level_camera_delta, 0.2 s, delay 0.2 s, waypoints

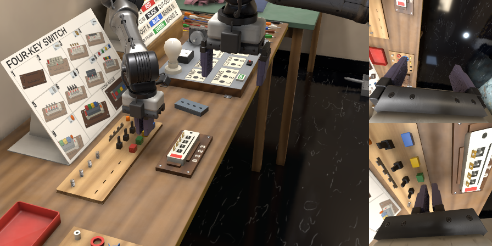R -102 657 1031, 0 100 0, 94 0 -34, 10. L 93 387 803, 0 100 0, 94 0 -34, 94. Base. Camera 1528, 0 53 85, 100 0 0

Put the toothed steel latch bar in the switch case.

R439502548500499501500 L500500500 B500500500
